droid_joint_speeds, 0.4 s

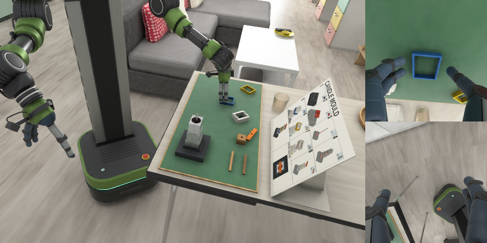R joints 14 11 83 37 -66 115, 600 -289 950, 13 -1 -99, -75 -66 -9, 126, tips 0 -75 146, 12 74 147, -12 74 147. L joints 27 5 66 -40 -84 -53, 391 471 806, 11 13 -99, -78 62 0, 73, tips 0 46 145, 12 -44 146, -12 -45 146. Torso joints 800. Base. Camera 1228 -200 1518, -67 36 -65, 43 90 6

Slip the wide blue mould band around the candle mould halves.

[0.00, 0.00, 0.00, 0.00, 0.00, 0.00, 0.00, 0.000, 0.000, 0.000, 0.000, 0.000, 0.000, 0.000, 0.000, 0.000, -0.01, 0.05, -0.19, -0.04, 0.10, 0.11, 0.52, 0.000, -0.008, 0.000, 0.000, 0.008, 0.000, 0.000, 0.008, 0.000, 0.000, 0.000, 0.000, 0.000]
